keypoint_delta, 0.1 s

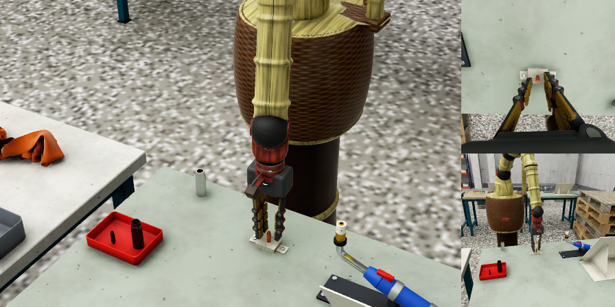R 56 1166 1341, 0 100 0, -89 0 47, 28. Base. Camera 1209, -2 58 82, 100 3 0

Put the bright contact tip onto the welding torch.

R500507501500499499500500499 B500500500
